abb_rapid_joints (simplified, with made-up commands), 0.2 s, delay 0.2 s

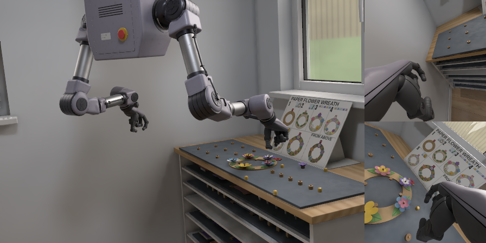R joints -19 22 105 11 -49 16, 381 -391 103, 0 0 -100, 99 -12 0, 22, tips 15 21 109, 23 73 110, 5 43 74, -11 40 66, -27 37 59. L joints -31 1 125 -5 -57 11, 306 290 149, 0 0 -100, -99 -14 0, 23, tips 15 -20 108, 23 -73 109, 5 -43 74, -11 -40 66, -27 -37 59. Torso joints 654. Base. Camera -1202 -1167 519, 78 61 -16, 61 -79 -7
T_ROB_R: MoveAbsJ [-19.0,21.9,104.7,11.1,-48.9,16.4], v10, fine, tool0;
T_ROB_R: g_MoveTo 22.5;
T_ROB_R: Set_thumb [14.9,20.7,108.9];
T_ROB_R: Set_index [23.3,72.8,109.8];
T_ROB_R: Set_middle [5.0,43.5,73.9];
T_ROB_R: Set_ring [-11.3,39.9,65.9];
T_ROB_R: Set_little [-27.0,37.5,59.1];
T_ROB_L: MoveAbsJ [-30.8,1.3,124.7,-5.3,-57.5,10.8], v10, fine, tool0;
T_ROB_L: g_MoveTo 23.5;
T_ROB_L: Set_thumb [14.9,-19.9,108.2];
T_ROB_L: Set_index [23.3,-73.5,109.4];
T_ROB_L: Set_middle [5.0,-43.2,73.7];
T_ROB_L: Set_ring [-11.3,-39.8,65.9];
T_ROB_L: Set_little [-27.0,-37.2,59.3];
Set_torso [654.4];
Set_base [0.0,0.0,0.0];

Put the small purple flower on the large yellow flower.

T_ROB_R: MoveAbsJ [-7.6,26.7,86.4,22.8,-42.5,6.3], v400, fine, tool0;
T_ROB_R: g_MoveTo 22.2;
T_ROB_R: Set_thumb [15.0,21.0,108.9];
T_ROB_R: Set_index [23.2,72.1,109.8];
T_ROB_R: Set_middle [5.0,43.5,74.0];
T_ROB_R: Set_ring [-11.5,40.0,65.3];
T_ROB_R: Set_little [-27.5,38.0,58.6];
T_ROB_L: g_MoveTo 23.3;
T_ROB_L: Set_thumb [14.9,-19.7,108.2];
T_ROB_L: Set_index [23.1,-73.1,109.3];
T_ROB_L: Set_middle [5.0,-43.2,73.5];
T_ROB_L: Set_ring [-11.5,-39.7,65.4];
T_ROB_L: Set_little [-27.2,-37.1,59.4];
